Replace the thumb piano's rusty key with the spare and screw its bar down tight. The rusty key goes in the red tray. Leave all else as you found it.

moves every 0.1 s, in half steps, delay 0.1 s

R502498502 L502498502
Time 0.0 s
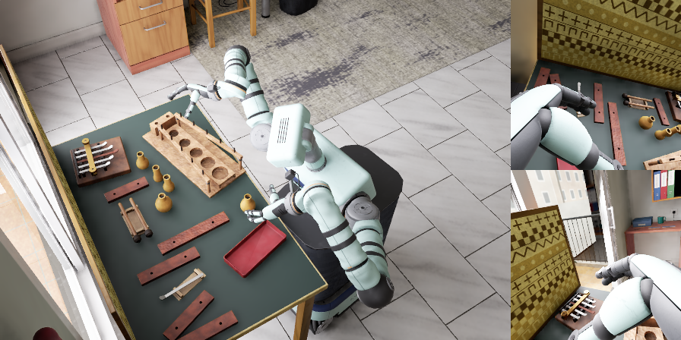C551 R437788548429554454442493581081t513490603i518589604m503590605e483796617 L500795459458549577567460562081t513510603i518411604m503411605e575810398

R502494502 L502494502
R505484503e519478503 L505484503e505488503
R507472505498500502500e534458508 L507472505498500502500e511474506
R509460506e532444509 L509460505e518462509
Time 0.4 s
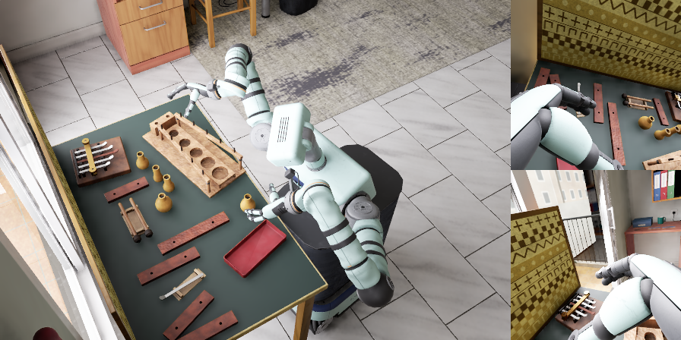C551 R437785548429553454442493581081t513490603i518589604m503590605e487791618 L501792460458549576567460562081t513510603i518411604m503411605e577806399

R509454506e530436507 L507456505e518456511
R505450503e531430503 L504450501e516452511
R502448502e529430501 L502446500e512450512
R500452500e521434502 L500452500e512454512
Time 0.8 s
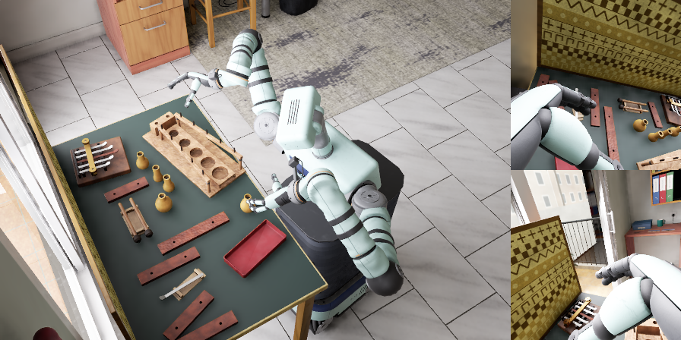C551 R438776549429553454442493581081t513490603i518589604m503590605e493780619 L502783460458549576567461563081t513510603i518411604m503411605e580798401

R500458500e515438501 L500458502e514456510
R502458502e515440501 L502460500e514458509
R504460501e513442502 L502460500e514460509
R502458502e513442502 L502458502e512458510
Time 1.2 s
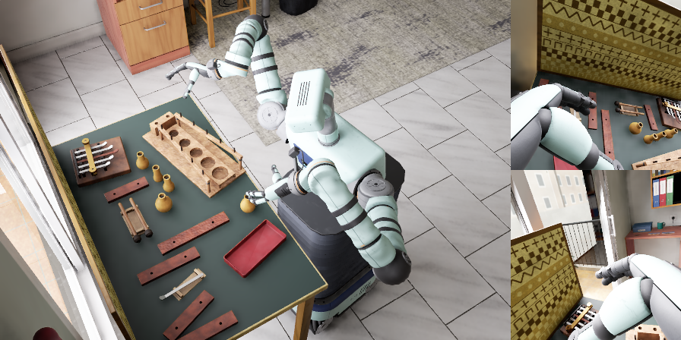C551 R438765549429553454442493581081t513490603i518589604m503590605e499763620 L502772460458549576567460562081t513510603i518411604m503411605e583785404

R502460502e512442500 L502460502e512458510
R502458502e514440499 L500458500e512458510
R502458502e512440498 L500460500e510458510
R500458502e512440498 L502458500e510458510
